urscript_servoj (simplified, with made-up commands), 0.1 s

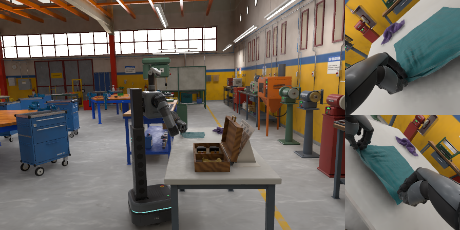R joints 15 28 -76 130 -18 -100 81, 343 6 860, 2 0 -100, 100 -4 2, 0, tips 17 47 121, 24 54 125, 6 49 122, -14 43 57. L joints 20 82 -68 129 7 -39 75, 444 220 816, 2 0 -100, -96 28 -2, 0, tips 17 -40 122, 24 -56 124, 6 -53 123, -14 -43 56. Torso joints 671. Base. Camera -480 -2454 1429, 28 95 -15, 96 -29 -3
right: servoj([0.2608, 0.4956, -1.3261, 2.2718, -0.3099, -1.7524, 1.4064])
right: rq_move(255)
right: set_thumb([0.017, 0.047, 0.121])
right: set_index([0.024, 0.054, 0.125])
right: set_middle([0.006, 0.049, 0.122])
right: set_ring([-0.014, 0.043, 0.057])
left: servoj([0.3531, 1.4339, -1.1784, 2.2459, 0.1162, -0.6841, 1.3045])
left: rq_move(255)
left: set_thumb([0.017, -0.040, 0.122])
left: set_index([0.024, -0.056, 0.124])
left: set_middle([0.006, -0.053, 0.123])
left: set_ring([-0.014, -0.043, 0.056])
set_torso([0.671])
set_base([0.000, 0.000, 0.0000])

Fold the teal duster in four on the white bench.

right: set_thumb([0.020, 0.064, 0.113])
right: set_index([0.023, 0.039, 0.119])
right: set_middle([0.006, 0.043, 0.119])
right: set_ring([-0.013, 0.042, 0.057])
left: servoj([0.3591, 1.4387, -1.1777, 2.2520, 0.1270, -0.6875, 1.3003])
left: set_thumb([0.020, -0.060, 0.113])
left: set_index([0.023, -0.044, 0.119])
left: set_middle([0.006, -0.046, 0.119])
left: set_ring([-0.013, -0.043, 0.057])
set_base([0.000, 0.000, 0.0002])
